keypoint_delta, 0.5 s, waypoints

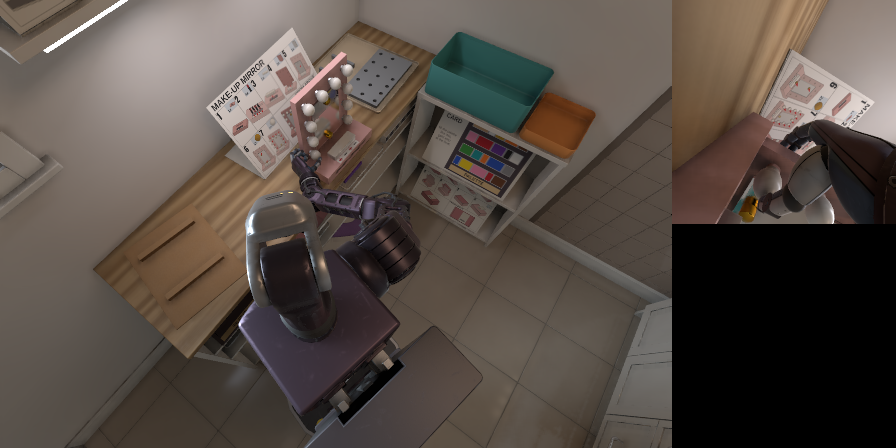R -125 943 705, 36 24 90, -92 -6 38, 61, tips 13 2 104, 20 76 106, 5 76 105, -8 34 56, -18 33 50. Base. Camera 1817, -3 90 43, 100 4 0

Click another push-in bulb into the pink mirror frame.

R504501506480500509520503492t504545489i498478498m500478495r500500497l500500498 B500500500
